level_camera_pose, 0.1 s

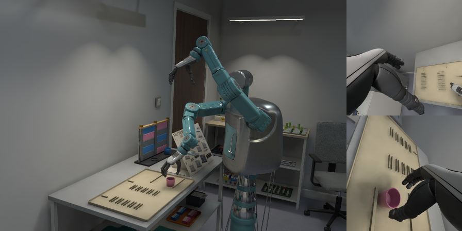R 13 670 1712, -10 98 18, -88 0 -48, 68, tips 15 6 125, 21 89 125, 4 89 125. L 50 125 1618, 0 100 0, 99 0 14, 96, tips 15 12 123, 21 -106 124, 4 -106 125. Base. Camera 750, 1 18 98, 100 -4 0
R503667678490598518412500452068t500500500i500500500m500500500 L513531654500600500599500514096t500500500i500500500m500500500 B500500500

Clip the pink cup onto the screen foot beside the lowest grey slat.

R503670678489598518414500450064t500504500i500496500m500498500
